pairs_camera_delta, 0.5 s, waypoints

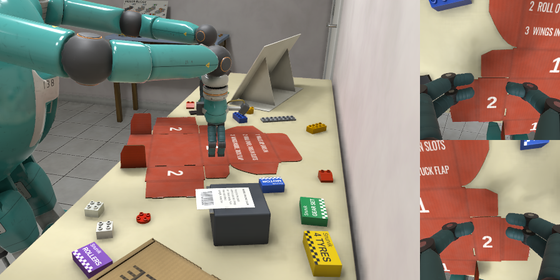R 12 26 992, -1 89 46, 7 46 -88, 44, tips 0 -31 130, 12 30 131, -12 30 131. L -12 -115 1313, 0 95 32, 7 32 -94, 43, tips 0 31 130, 12 -30 130, -12 -29 131. Base. Camera 498, 1 -92 -40

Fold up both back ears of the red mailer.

R: position x=+3 y=+62 z=+29 rotation rx=+0.0 ry=+0.1 rz=+0.0 grip=+1 thumb thumb_x=+0 thumb_y=+0 thumb_z=+0 index index_x=+0 index_y=+0 index_z=+0 middle middle_x=+0 middle_y=+0 middle_z=+0 | L: position x=+1 y=+63 z=+27 rotation rx=+0.0 ry=-0.1 rz=-0.1 grip=+1 thumb thumb_x=+0 thumb_y=+0 thumb_z=+0 index index_x=+0 index_y=+0 index_z=+0 middle middle_x=+0 middle_y=+0 middle_z=+0 | base forward=+0 left=+0 turn_left=+0.0
